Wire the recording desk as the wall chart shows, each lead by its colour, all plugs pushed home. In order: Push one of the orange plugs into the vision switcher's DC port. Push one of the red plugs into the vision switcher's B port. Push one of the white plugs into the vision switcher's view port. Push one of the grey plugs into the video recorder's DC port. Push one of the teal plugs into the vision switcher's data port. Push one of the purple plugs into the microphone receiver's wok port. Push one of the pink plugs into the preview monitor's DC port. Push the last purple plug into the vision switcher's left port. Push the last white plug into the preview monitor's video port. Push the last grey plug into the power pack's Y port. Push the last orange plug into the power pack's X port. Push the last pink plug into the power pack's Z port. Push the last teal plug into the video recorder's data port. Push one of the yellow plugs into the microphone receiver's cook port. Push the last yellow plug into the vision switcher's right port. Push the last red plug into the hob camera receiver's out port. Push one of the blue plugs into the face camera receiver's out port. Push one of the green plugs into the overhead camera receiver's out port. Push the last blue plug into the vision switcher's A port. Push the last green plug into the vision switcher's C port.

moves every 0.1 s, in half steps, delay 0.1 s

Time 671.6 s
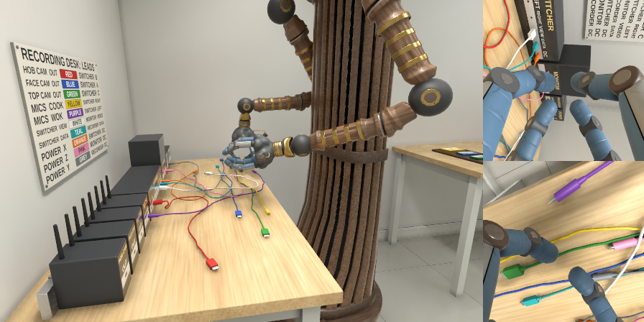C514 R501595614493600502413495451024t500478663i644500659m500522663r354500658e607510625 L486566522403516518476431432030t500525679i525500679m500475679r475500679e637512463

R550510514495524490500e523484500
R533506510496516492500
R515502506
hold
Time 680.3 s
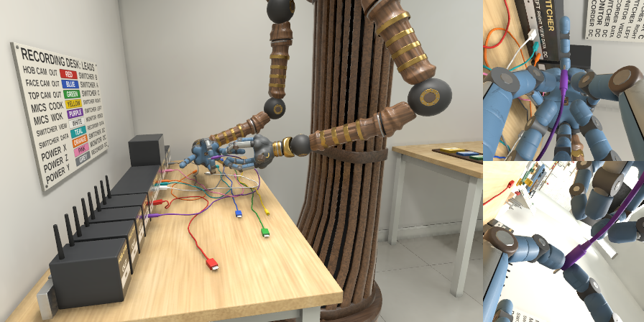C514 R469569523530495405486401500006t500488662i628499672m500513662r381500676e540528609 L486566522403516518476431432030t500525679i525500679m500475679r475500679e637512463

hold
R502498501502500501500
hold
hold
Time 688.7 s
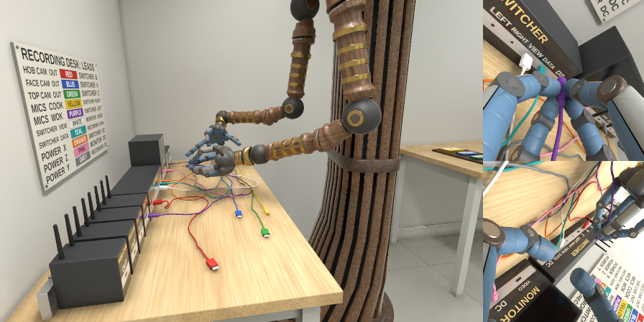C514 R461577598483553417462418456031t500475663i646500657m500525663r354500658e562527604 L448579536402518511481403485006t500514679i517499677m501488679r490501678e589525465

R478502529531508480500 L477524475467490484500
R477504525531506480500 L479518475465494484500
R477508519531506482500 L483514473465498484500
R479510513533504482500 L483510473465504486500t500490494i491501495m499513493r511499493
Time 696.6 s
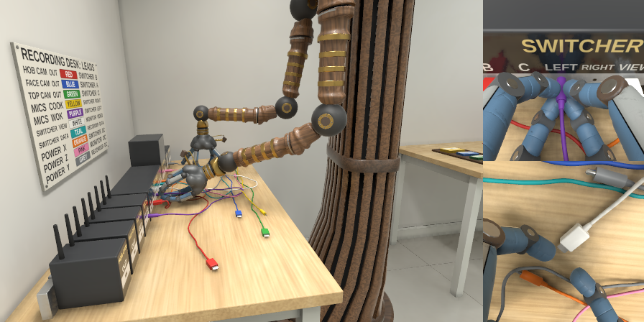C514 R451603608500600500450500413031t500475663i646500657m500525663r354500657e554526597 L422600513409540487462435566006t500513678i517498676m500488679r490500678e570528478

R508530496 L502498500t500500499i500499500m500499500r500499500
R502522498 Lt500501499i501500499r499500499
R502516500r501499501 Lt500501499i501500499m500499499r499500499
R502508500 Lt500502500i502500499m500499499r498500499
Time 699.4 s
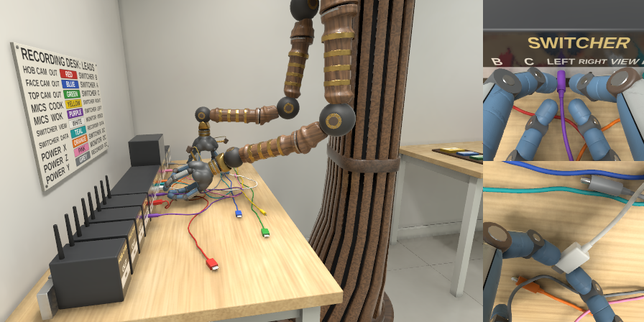C514 R453603607500600500449500414017t500482662i626500672m500518662r375500673e556527598 L428596514409540487462435566026t500523679i523500679m500477678r478500679e575528476

R502480500500500500500
Ri496500503r505500502
Ri496500503
hold
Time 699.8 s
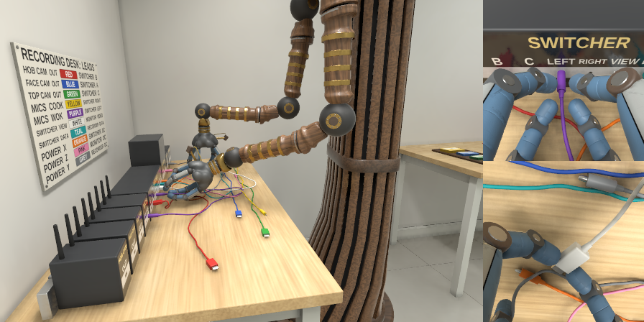C514 R453599607500600500449500414017t500482662i619500675m500518662r382500676e557527598 L428596514409540487462435566026t500523679i523500679m500477678r478500679e575528476

hold
hold
R503486490492498504500t500505497m500493496 L518486501500500496500t500505500i505500500m500495500r494500500
R507474480482494509500t500506496m500491494 L536472504501500490500t500506500i506500500m500494500r493500500
R512466471475492511500 L556456507503500484500
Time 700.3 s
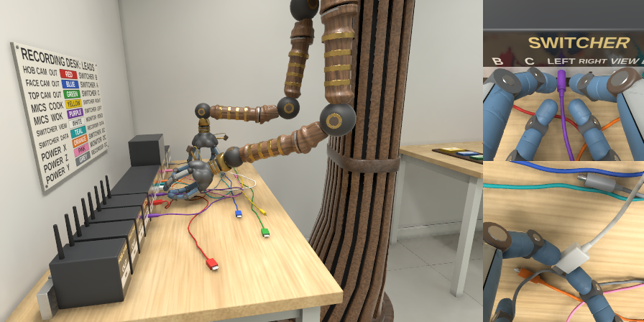C514 R452598606499600498450497414017t500482662i617500677m500518662r384500676e557527598 L429595514410541487461436566028t500524679i523500679m500476678r477500678e577528475

R514462465471490514500t500506496i499500500m500490494 L569444508503500482500
R514460463467490514500 L573442510505498484500
R512462461465490512500 L567446510509496487500
R510466461465490512500m500491494 L543458510518494501500
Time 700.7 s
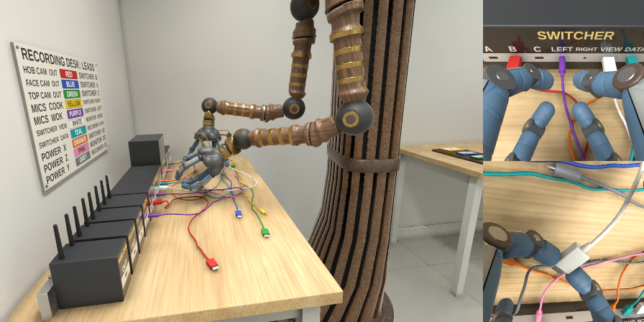C514 R455590598490597477457475413016t500482662i615500677m500517662r384500676e565528602 L443585516416553488453439564038t500529679i529500679m500471678r471500679e588526469

R510466461465492512500 L521472509525490513500
R510468461465492512500 L513480509529488518500
R512470461465490512500 L515480511531490520500
R512472461464490510500 L517480513531494520500
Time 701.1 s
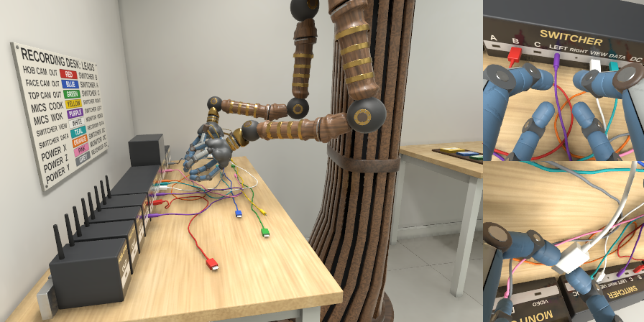C514 R456583589485587453465450420016t500482662i615500677m500517662r383499676e570528604 L449578518414550492453427549038t500529679i529500679m500471678r471500679e595524466

R512476461464492508500 L517480513531496520500
R510478461462492508500 L517480517533498518500
R510480461462492508500 L519482519533500516500
R510482461464492508500 L521482519535502514500
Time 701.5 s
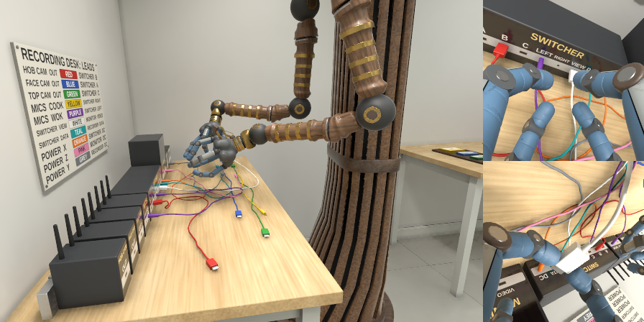C514 R459576579483567428476426437016t500482662i615500677m500517662r384500677e572528605 L453572522407537500464410524038t500529679i529500679m500471678r471500679e602521465

R512482461464492506500 L523482521535504512500
R512484459462492506500 L525484523535506510500
R510488459462494504500 L525484523535508510500
R510490459464494504500 L527486523536510508500
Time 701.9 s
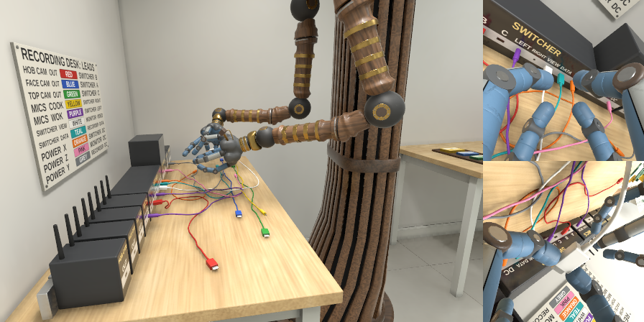C514 R461572571485548413482413455016t500482662i615500677m500517662r384500677e571528605 L457569527405529510471404504038t500529679i529500679m500471678r471500679e606520463

R512490459464492504500 L529488524536512504500
R512492459464492502500 L533490526536512502500
R510496457464494502500 L533490526534512500500
R510498457464494502500 L535492526534514498500
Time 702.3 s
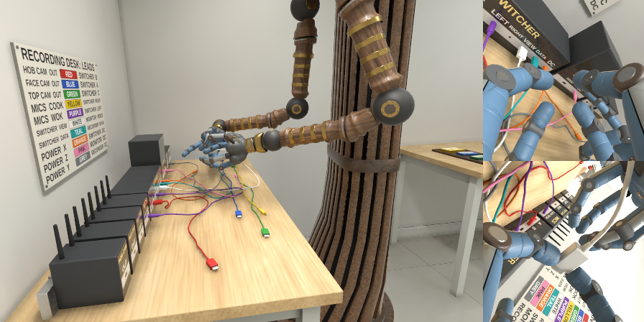C514 R463569561489522403486403479016t500482662i615500677m500517662r384500677e568528604 L463566533405521524474406480038t500529679i529500679m500471678r471500679e609518458

R510498459464494500500 L537494524534516496500
R508498468472496500500 L539498524534516492500
R507500478482498499500 L539500524534516490500
R505500490490500501500 L543502524531516488500
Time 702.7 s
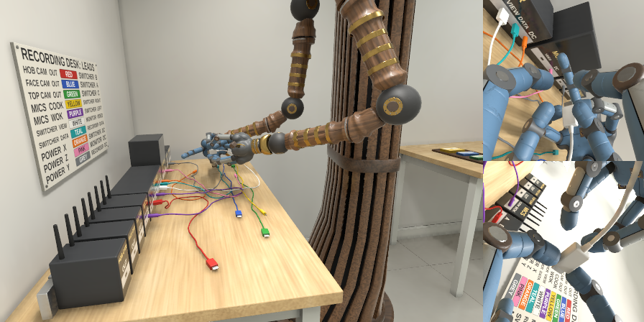C514 R464568552493495400487401505016t500482662i615500677m500517662r384500677e561527602 L472565540410517541465416458038t500529679i529500679m500471678r471500679e604515442

R504500498 L543502524527516487500
L535502516521514489500
L525502511516510491500
L512502507
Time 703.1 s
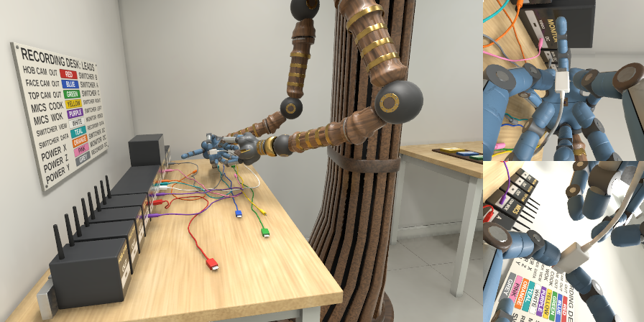C514 R465568551493492401487401508016t500482662i615500677m500517662r384500677e561527602 L479566544416516552454428448038t500529679i529500679m500471678r471500679e599513434

L504500502
hold
hold
hold
hold
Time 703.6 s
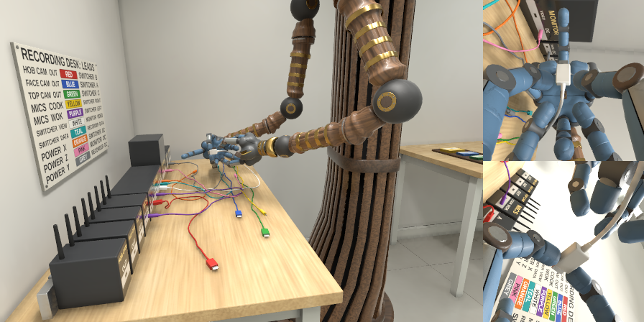C514 R465568551493493401487401508016t500482662i615500677m500517662r384500677e561527602 L481566545418515554452431447038t500529679i529500679m500471678r471500679e597513432

L504500500
hold
L504498502
hold
hold
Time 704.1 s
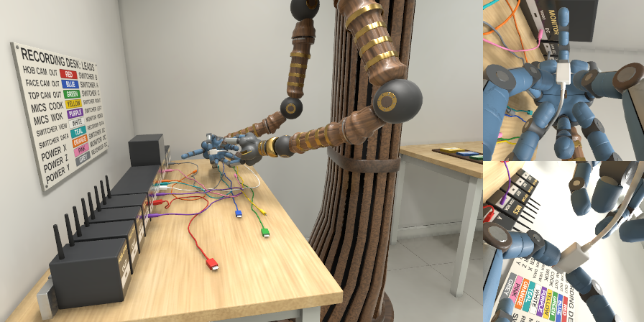C514 R465568551493493401487401508016t500482662i615500677m500517662r384500677e561527602 L481566545418515554452431447038t500529679i529500679m500471678r471500679e597513432

L491502513502492502500
L479504525502484504500
L474504529502486504500
L471504524500492502500t500498500i498500500m500502500r502500500
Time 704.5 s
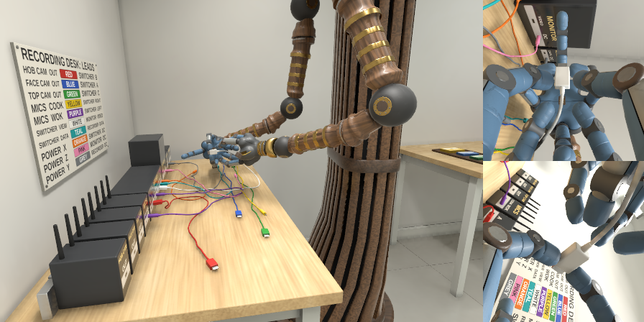C514 R465568551493493401487401508016t500482662i615500677m500517662r384500677e561527602 L478567548414513549457430443038t500529679i529500679m500471678r471500679e597515437

L471504520t500497499i497500499m500503499r503500499
L473504515t500494498i492500497m500508497r508500497
L486502509t500499500i499500500m500501500r501500500
L498500502t500497499i496500499m500503499r504500499
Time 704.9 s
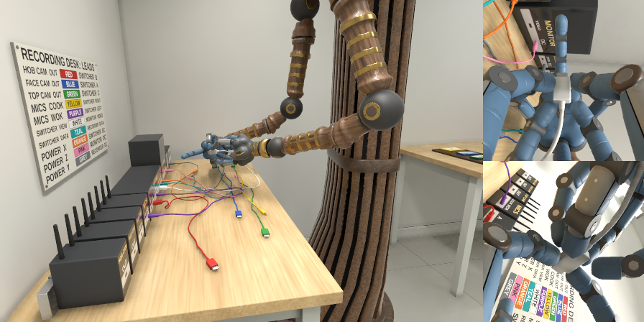C514 R465568552493493401487401508016t500482662i615500677m500517662r384500677e561527602 L471568552413513547459430441029t500524678i524500677m500475677r476500677e594519444

Lt500503501i503500502m500497502r497500502
hold
hold
L500498498
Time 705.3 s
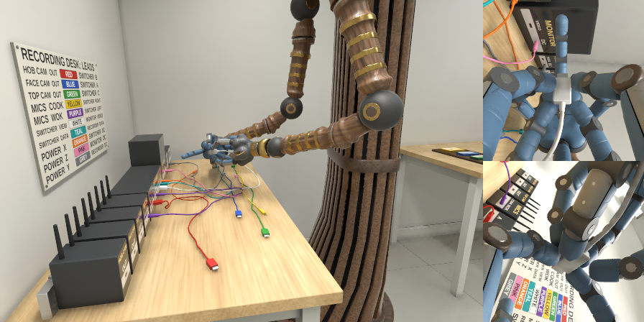C514 R465568552493493401487401508016t500482662i615500677m500517662r384500677e561527602 L472568552413513547458430442034t500527679i525500678m500473679r474500679e594519445

L498500498t500498500i499500501m500502500r502500500
L498500500t500492500i496501500m500508500r508500500
Lt500490500m500510500r510500500
Lt500495500i496500501m500506500r505500500
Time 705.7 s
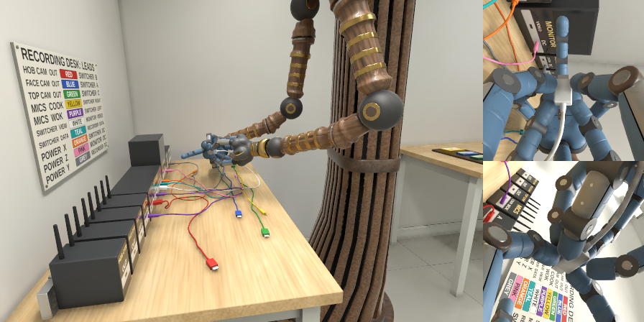C514 R464568552493493401487401508016t500482662i615500677m500517662r384500677e561527602 L471568552413513547458430442026t500522679i522500678m500476679r477500679e594519445

Lt500498500i496500501m500499499r499500499
L500498500t500500499i496500501
L500498500502500500500t500497498i498500498m500507497r506500497
Lt500494497i495500496m500513496r512500496
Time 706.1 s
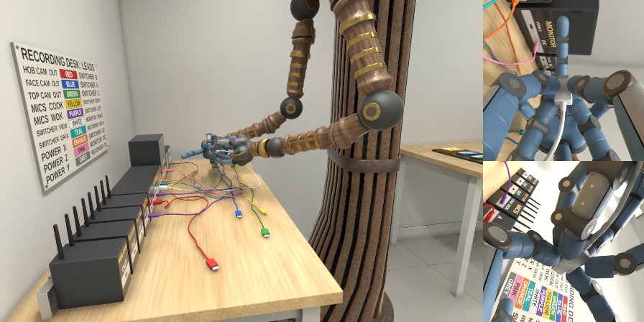C514 R464568552493493401487401508016t500482662i615500677m500518662r384500677e561527602 L471568552413513547458430441023t500519679i518500679m500476679r477500679e594519445

L500498502i495500496
hold
Lm499510495
hold
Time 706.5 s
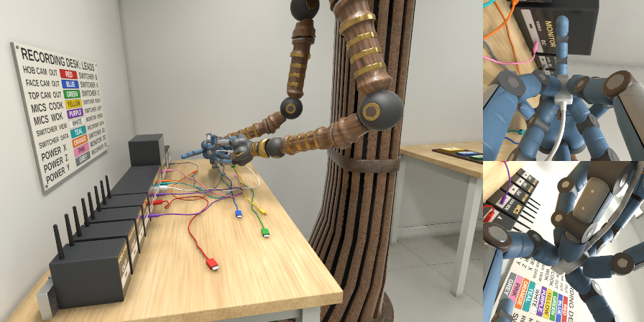C514 R465568552493493401487401508016t500482662i615500677m499517662r384500677e561527602 L471568552413513547458431441019t500518679i518501677m501479680r480500680e594519445

hold
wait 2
L500498498
L500498494
hold
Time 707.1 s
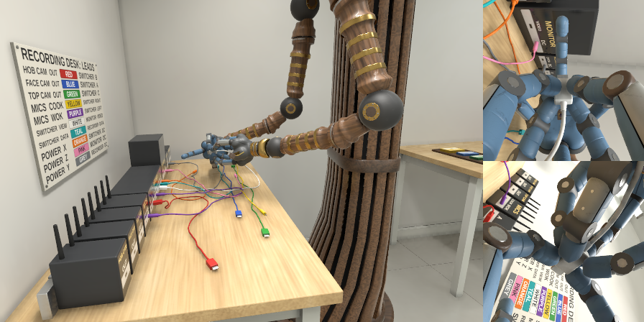C514 R465568552493493401487401508016t500482662i615500677m499517662r384500677e561527602 L471568552413513547458431441019t500518679i518501677m501480680r480500680e594519444

hold
hold
Rt500504498m501495497
Rt500501500m500499500
Rt500499500m500501500
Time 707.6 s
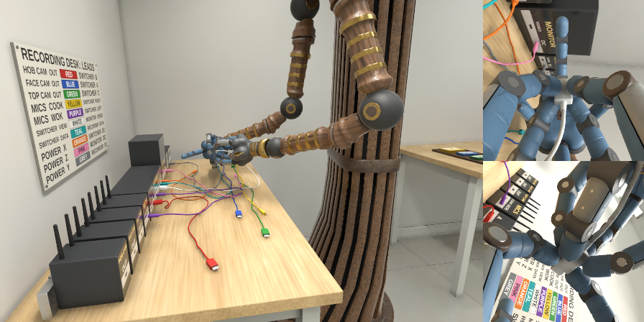C514 R465568551493493401487401508016t500482663i615500677m499518662r384500677e561527602 L471568551413513547458431441019t500518679i518501677m501480680r480500680e594519444

Rt500498499m500501499
Rt500498499m500502499 Lt500496498i498499499m499507496r507500496
Rt500497499m500502499
Rt500494500i511500494m501506500r489500494 Lr507500497
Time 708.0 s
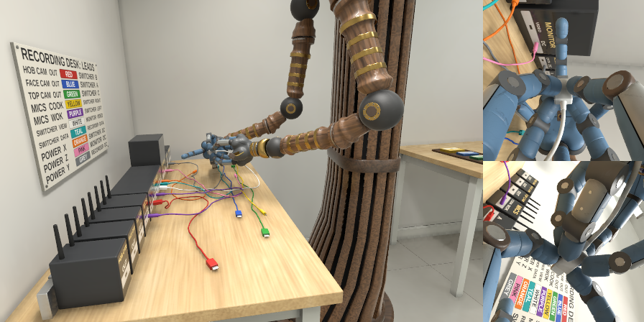C514 R465568551493493401487401508021t500480662i615500677m499520662r384500677e561527602 L471568551413513547458431441019t500518679i518501677m501480679r480500679e594519444

Ri517500491r483500491 Lm499508497
Ri517500490r483500490
Ri516500490r485500490
Ri513500490r487500490
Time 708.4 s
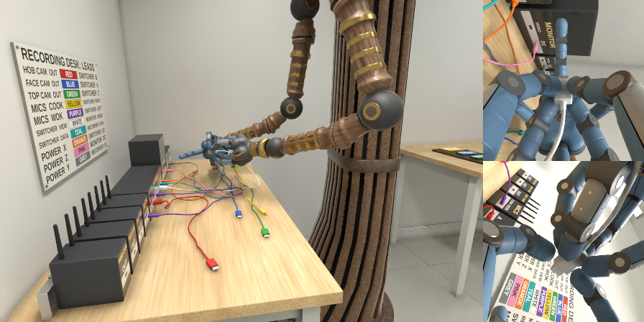C514 R465568552493493401487401508032t500474662i630500669m500525662r369500669e561527602 L471568551413513547458431441020t500519679i518501677m501479680r480500679e594519444

Ri511500492r490500492
R502500508i506500495r493500495
R505500522i506500495r496500497
R506502542502500500500 L502502500496500502500
